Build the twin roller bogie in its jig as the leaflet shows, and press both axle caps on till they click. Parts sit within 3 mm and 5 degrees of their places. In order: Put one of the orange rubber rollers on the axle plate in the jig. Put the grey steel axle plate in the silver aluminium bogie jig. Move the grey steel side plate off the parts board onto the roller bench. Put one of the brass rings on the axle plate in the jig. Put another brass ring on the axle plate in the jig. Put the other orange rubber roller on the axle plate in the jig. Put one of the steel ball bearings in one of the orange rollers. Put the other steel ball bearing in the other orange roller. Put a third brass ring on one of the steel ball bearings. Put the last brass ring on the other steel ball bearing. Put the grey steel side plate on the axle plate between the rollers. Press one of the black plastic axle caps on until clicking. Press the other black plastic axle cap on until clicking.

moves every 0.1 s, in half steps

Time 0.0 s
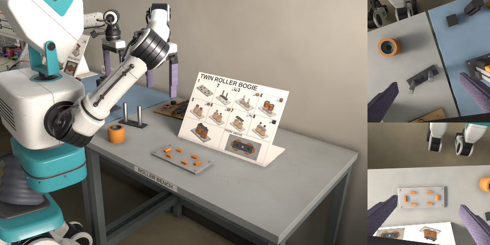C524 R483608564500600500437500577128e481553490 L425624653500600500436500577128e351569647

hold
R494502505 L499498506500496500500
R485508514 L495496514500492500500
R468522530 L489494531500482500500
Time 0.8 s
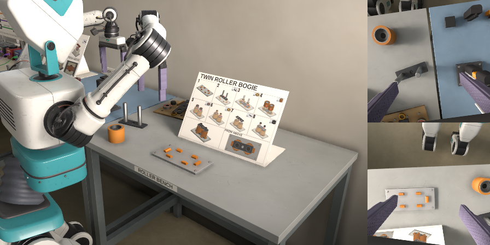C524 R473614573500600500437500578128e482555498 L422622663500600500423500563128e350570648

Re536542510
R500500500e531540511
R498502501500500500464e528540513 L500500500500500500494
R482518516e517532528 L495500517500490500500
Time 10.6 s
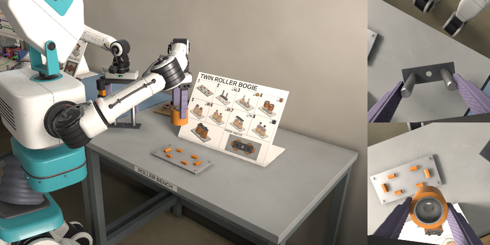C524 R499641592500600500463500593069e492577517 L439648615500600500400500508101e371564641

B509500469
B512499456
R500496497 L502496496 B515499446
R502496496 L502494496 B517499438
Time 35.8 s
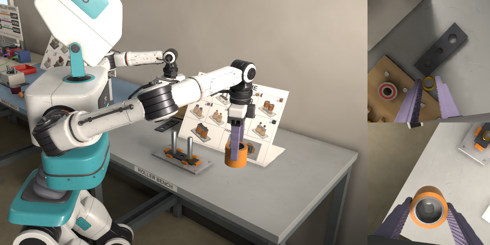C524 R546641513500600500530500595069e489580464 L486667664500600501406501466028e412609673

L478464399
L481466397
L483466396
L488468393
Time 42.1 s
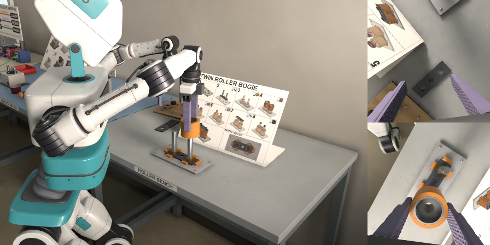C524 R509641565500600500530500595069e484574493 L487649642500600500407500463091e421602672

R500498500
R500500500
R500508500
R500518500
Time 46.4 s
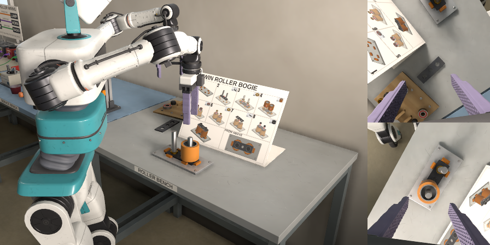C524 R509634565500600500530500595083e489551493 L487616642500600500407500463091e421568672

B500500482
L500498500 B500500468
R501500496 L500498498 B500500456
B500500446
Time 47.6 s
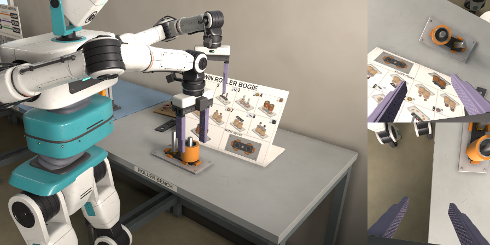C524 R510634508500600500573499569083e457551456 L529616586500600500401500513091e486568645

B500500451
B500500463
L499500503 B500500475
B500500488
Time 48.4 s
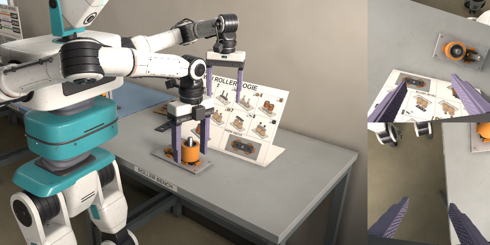C524 R511633490501600500582499558083e452551445 L541616565500600500404500527091e507568628

B552499486
R500502500 B550499487
B540500489
B525500493
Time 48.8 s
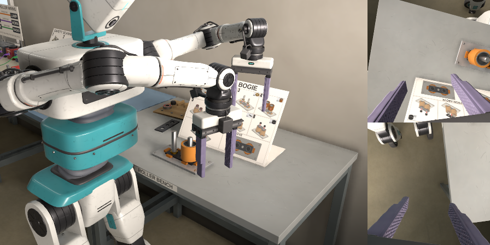C524 R528634473500600500584500555083e466551431 L560616547500600500405500530091e528568612

hold
hold
hold
hold
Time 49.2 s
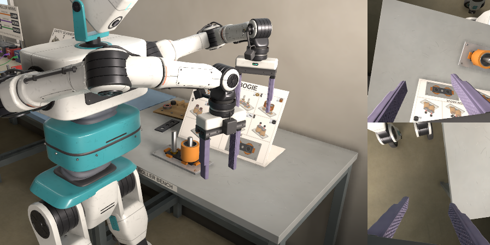C524 R528633472500600500584500554083e467551430 L561616545500600500405500531091e530568610

hold
hold
hold
E504500
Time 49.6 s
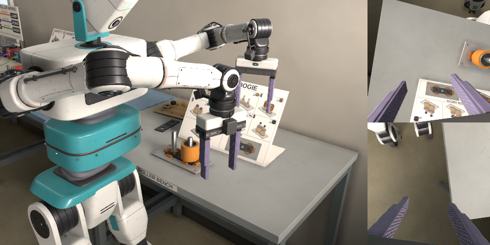C524 R528634471500600500584500554083e467551430 L561616545500600500405500531091e530568611

E522499
E552499
E586498
E614497
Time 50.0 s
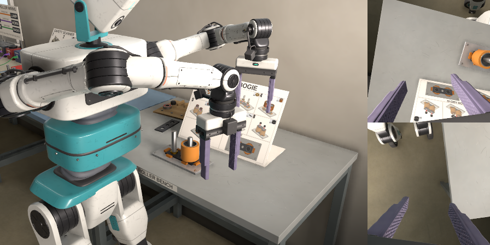C524 R529634471500600500584500554083e468551430 L562616545500600500405500531091e530568610

E629496
E629496
E614497
E585498
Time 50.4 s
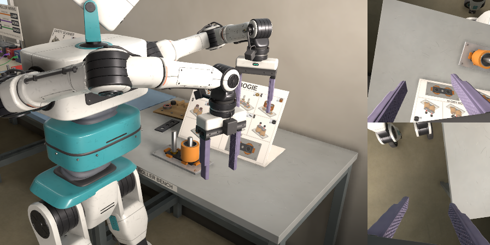C524 R529634471500600500584500554083e468551430 L562616545500600500405500531091e530568610

hold
hold
hold
hold
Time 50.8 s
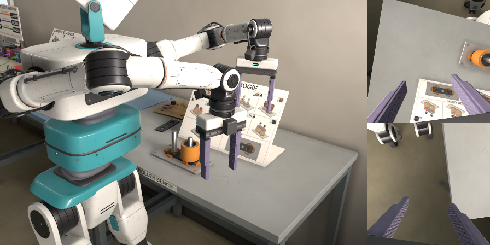C524 R529634471500600500584500554083e468551430 L562616545500600500405500531091e530568610

hold
hold
hold
R493496492500502500500 L497500514
R483490480500504500500 L494498533
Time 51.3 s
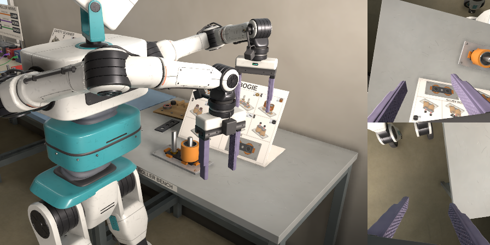C524 R528633470500600500584500553083e467551429 L561616547500600500405500531091e529568611

R467486463500508500500 L491492558
R457484449500510500500 L488490577
R461488453500508500500 L489494569
R470494467499506502500 L493494548
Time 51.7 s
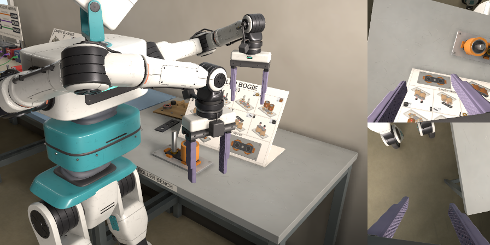C524 R520630461501600500588499548083e459547419 L559614561500600499405500531091e522576619

R478498473499506502500 L496496538
R478498473499506502500e491498486 L499496538e481508515
R478496473502506501500e477490479 L499494538e476500517
R472494468502506501500 L497494546e471496521
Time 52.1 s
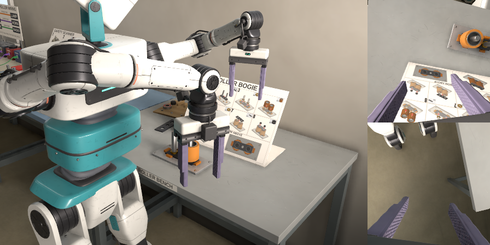C524 R515630455500600500590499544083e455546414 L558613570500600500405500531091e517578622

R458494451500508500500e481490484 L497490568e454490528
R445496436500512500500e440492451 L499484589e442484533
R436496427500514500500e456500464 L502480606e439480532
R435498424500516500500e424498447 L506476607e442478526
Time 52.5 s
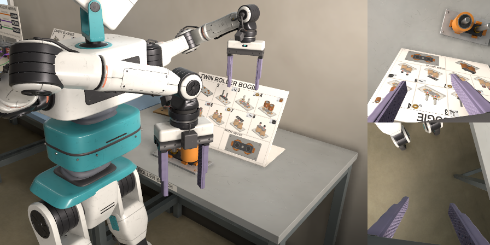C524 R503629440500600500593501536083e443543405 L558610589500600500405500531091e505576629

R439506431500514500500e424504452 L511480607e452478518
R447510437500512500500e434508462 L513482606e460474513
R464516457499508502500e460508477 L520484607e467464508
R481516477499506502500 L524484607e479454502
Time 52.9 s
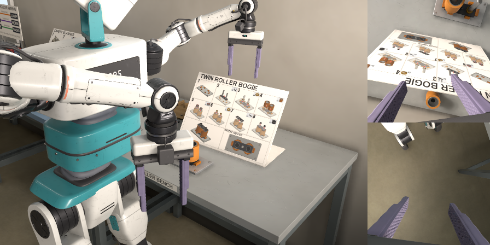C524 R493631429501600500596499528083e428544396 L562606613500600499405500531091e496569632

R493512492 L528488607e486450497
L532492604501500498500e497448492
L537498602e516454486
L543508601e531458480
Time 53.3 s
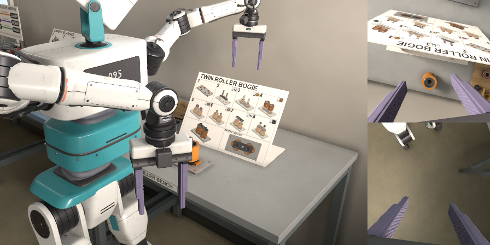C524 R492632428500600500596500527083e428545395 L569604636499600499405500531091e496559630

R500500500 L544530594e542478479
L542550584
L532578564
L521598542
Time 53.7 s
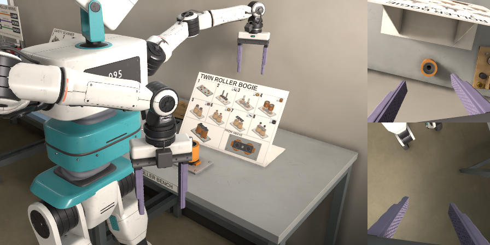C524 R492632428500600500596500527083e428545395 L576617652500600499405500531091e506559626

L513608522
L508610511
L504612505
L504610502
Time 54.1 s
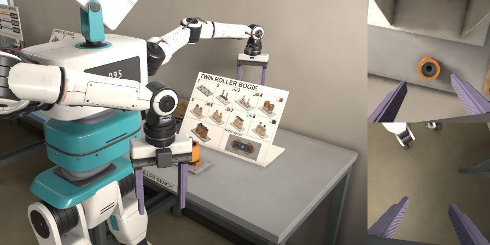C524 R492632428500600500596500527083e428545395 L577641654500600500405500531091e508565627

L502602501
L500592500
L500568500
L500540500
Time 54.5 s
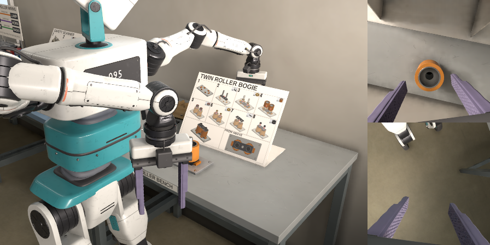C524 R492632428500600500596500527083e428545395 L577659654500600500405500531091e511569625

L500518500
hold
hold
hold
L499510502500502500500
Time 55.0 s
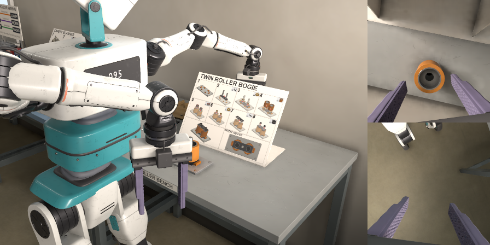C524 R492632428500600500596500527083e428545395 L577660654500600500405500531091e512570625

L497524501500504500500
L498540499500504500500
L498548499500504500500
L498540499
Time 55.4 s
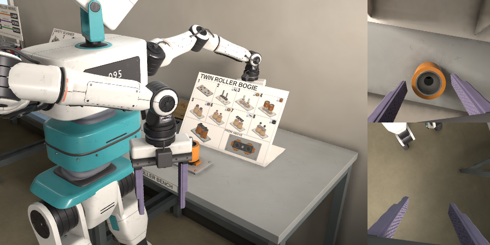C524 R492632428500600500596500527083e428545395 L577668654500600500406500534091e514572624

L500526500500502500460
L500516500500500500460
L499508502500500500460
L500502500
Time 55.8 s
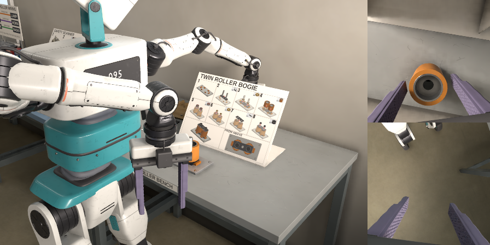C524 R492632428500600500596500527083e428545395 L577672654500600500406500534083e516574623

L501500498500500500460
L498500499500500500490
L498500499500500500490
L498500499500500500490
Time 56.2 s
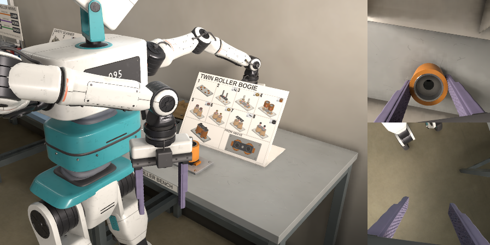C524 R492632428500600500596500527083e428545395 L577672654500600500406500534069e516574623

hold
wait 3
E492500
E468502
E436505
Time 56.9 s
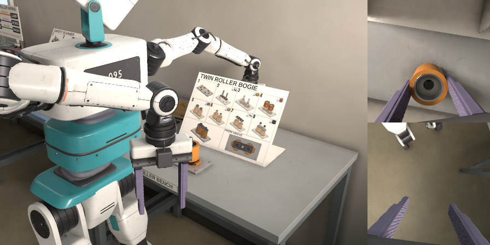C524 R492632428500600500596500527083e428545395 L577672654500600500406500534069e516574623

E406507
E391509
E394508
E417506
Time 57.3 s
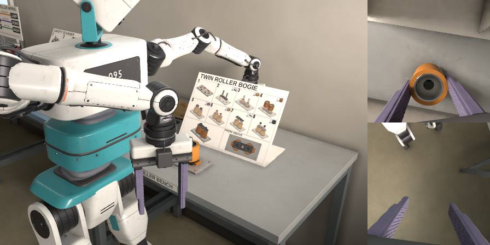C524 R492632428500600500596500527083e428545395 L577672654500600500406500534069e516574623

E450504
hold
hold
hold
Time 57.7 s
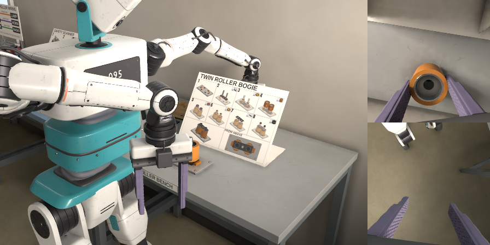C524 R492632428500600500596500527083e428545395 L577672654500600500406500534069e516574623

hold
hold
hold
L500486500
L500466500
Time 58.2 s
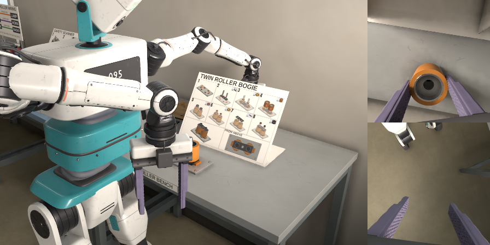C524 R493632428500600500596500527083e428545395 L577670654500600500406500535069e515573623

L500432502
L498404500e465472518
L498390500e466472516
L500386498e471474511
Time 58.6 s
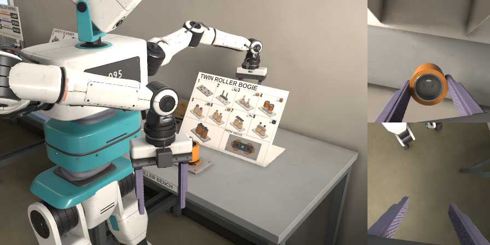C524 R492632428500600500596500527083e428545395 L577650654500600500406500534069e509568626

L500386498
L500386498
L497386494
L497386492
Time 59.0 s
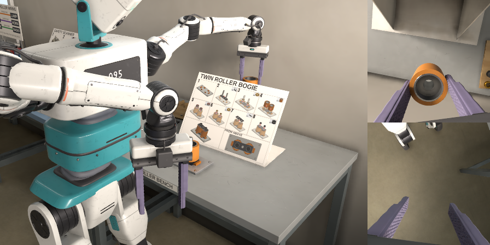C524 R493632428500600500596500527083e428545395 L576625653500600500406500534069e506562627

L493388485
L490392475
L481400459
L471414438e460448501
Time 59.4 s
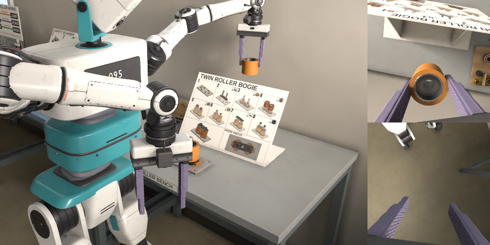C524 R493632428500600500596500527083e428545395 L573603647500600500406500534069e504555626

L462438419e443442501
L456464404e437446500
L454488396498498500500e439454498
L458502394498494500500e449468498
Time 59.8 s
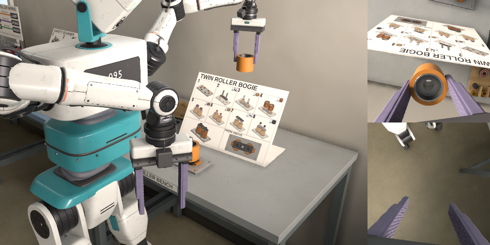C524 R492632428500600500596500527083e428545395 L564597626500600501406500533069e491544626

L460514393498488500500
L464520393496484501500
L468528392496482501500
L470532393496480501500e500504502
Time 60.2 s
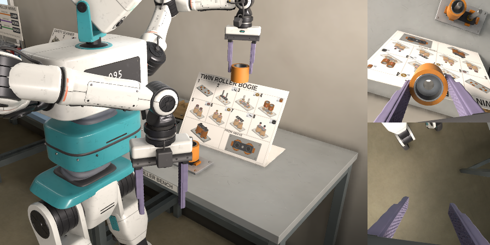C524 R492632428500600500596500527083e428545395 L557602603500600501402500522069e485540626

L472536395498480500500e512506502
L476538394498480500500e522500496
L476542393496482501500e531496491
L476542393496482501500
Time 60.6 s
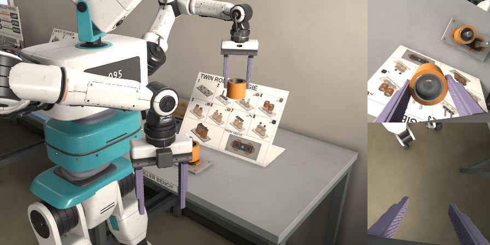C524 R492632428500600500596500527083e428545395 L551611581500600501400500507069e489540625

L476542394496480501500
L474544395498480500500
L474544395498482500500
L474542395496482501500e571500466
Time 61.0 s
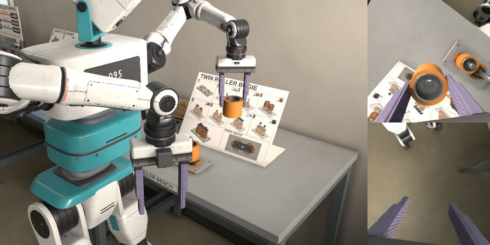C524 R492632428500600500596500527083e428545395 L546620559500600502400500493069e502541620

L473540399496482501500e572498458
L471538401496482501500e573496449
L474536403496482501500e568482434
L474536405496480501500
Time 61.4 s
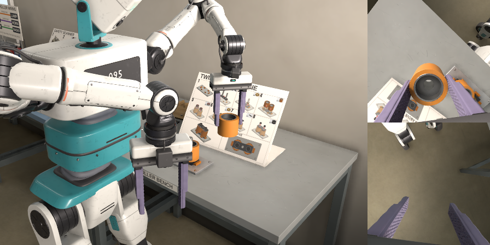C524 R493632428500600500596500527083e428545396 L540629539500600502402501480069e518537608

L472536405496484501500e557470407
L470534406496490501500e551474402
L473528421
L481518444
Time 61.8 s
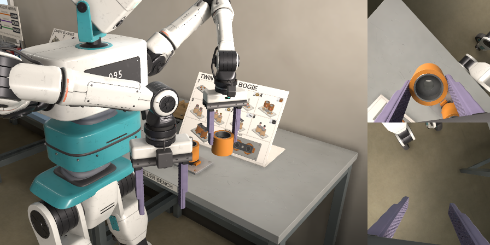C524 R492632428500600500596500527083e428545396 L535636521500600502403501474069e529531586

L491508469
L498502488496498501500
hold
hold
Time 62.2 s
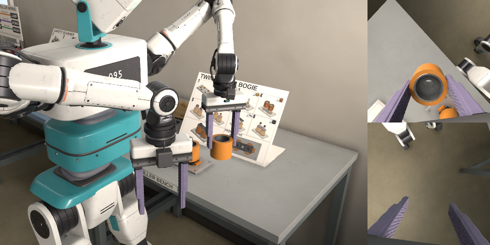C524 R492632428500600500596500527083e428545395 L534637519500600500404500474069e531530582

hold
B495500500
B482500499
B466500497
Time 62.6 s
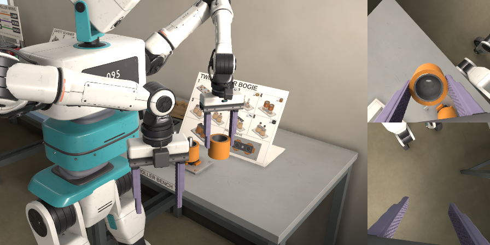C524 R489633431500600500596500527083e425545397 L531638521499600500403500474069e528530584

B454500496
B449500496
L498496500 B450500496
B457500497
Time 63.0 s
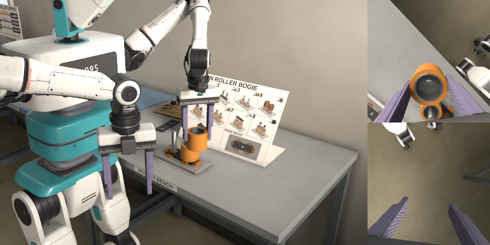C524 R470632443500600500597500526083e407545410 L513637533500600500403500475069e512530595

B471500498
B487500500
B497500508
B498500523
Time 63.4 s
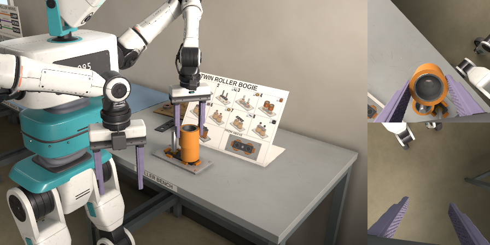C524 R467632448500600500596500527083e401545415 L508637538500600500404500473069e505530601

B495500540
R499496504 B491500553
R500498504 L498496504 B488500562
B487499566
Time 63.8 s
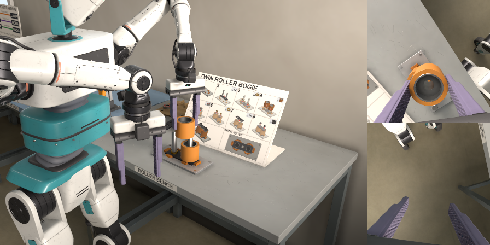C524 R478632462500600500590500543083e417545418 L503637558500600500409500458069e492530618

B488499564
B489499556
B492500544
B495500529
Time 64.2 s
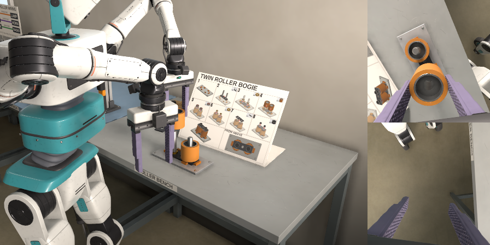C524 R484632478500600500582500557083e433545425 L495637576500600499417500444069e472530635

B498500512
R499500496 L501498496
hold
hold
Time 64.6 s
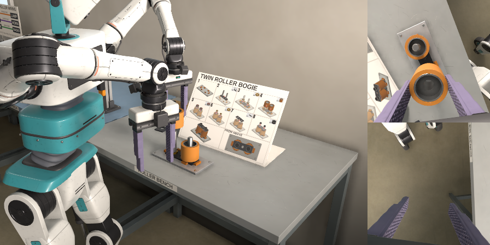C524 R485632478500600500582500557083e434545426 L494637577500600500418500443069e470530636

R500500502
L500496500
hold
hold
hold
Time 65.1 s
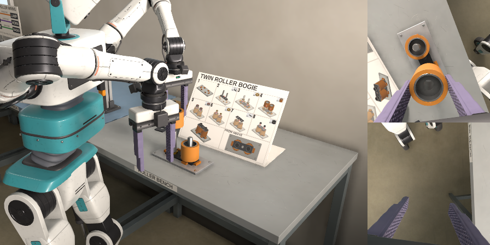C524 R485632478500600500582500557083e434545426 L494637577500600500418500443069e470530636

L498506502
L495514503e509516508
L495516505500498500500e510524512
L497516506e509520510
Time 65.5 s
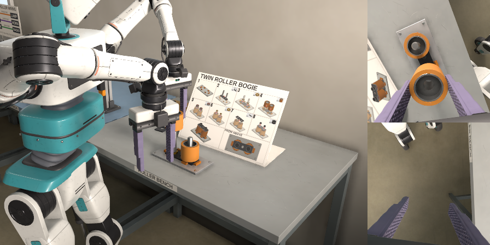C524 R485632478500600500582500557083e434545426 L494641578500600500418500443069e471533637

L498508502e505512505
hold
hold
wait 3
L502498498
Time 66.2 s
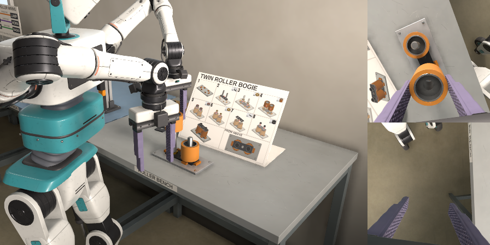C524 R485632478500600500582500557083e434545426 L493641578500600500418500443069e472534638

hold
hold
hold
L500506502
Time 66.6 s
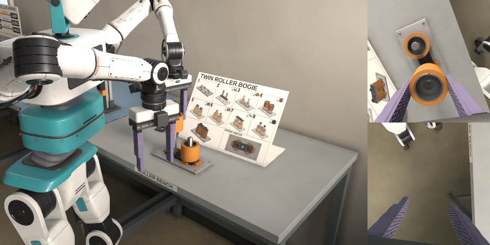C524 R485632478500600500582500557083e434545426 L494642578500600500418500443069e472534638

L500518502
L500530502
L500540500
L500554500
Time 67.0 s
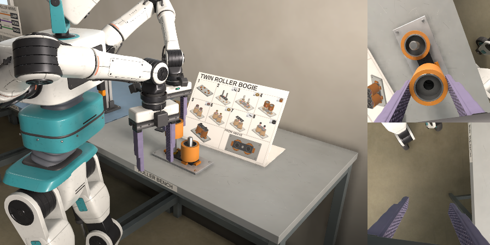C524 R485632478500600500582500557083e434545426 L494650578500600500418500443069e476536636

L500566500e536536482
L500564500e534548492
L500552500e528540493
L500534500e518526491
